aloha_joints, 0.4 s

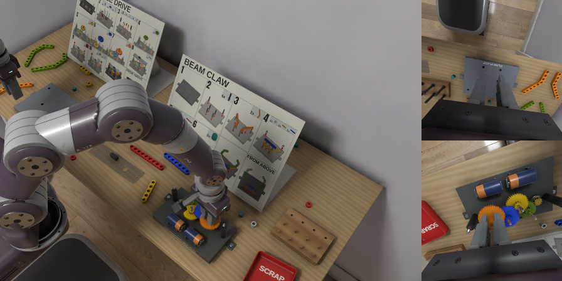R joints 35 29 35 89 0 27 -29, 381 -412 77, 0 0 -100, 11 99 0, 13. L joints 26 -1 36 121 0 23 -26, 291 300 156, 0 0 -100, -1 100 0, 23. Torso joints 646. Base. Camera -15 -738 1029, 49 40 -78, 64 -77 0
[0.453, -0.009, 0.636, 2.119, 0.008, 0.399, -0.455, 0.25, 0.610, 0.508, 0.613, 1.545, 0.002, 0.474, -0.502, 0.14, 0.646, 0.000, 0.000, 0.000]

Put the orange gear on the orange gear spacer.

[0.453, -0.010, 0.636, 2.119, 0.008, 0.399, -0.455, 0.25, 0.610, 0.506, 0.613, 1.547, 0.004, 0.474, -0.504, 0.01, 0.646, 0.000, 0.000, 0.000]
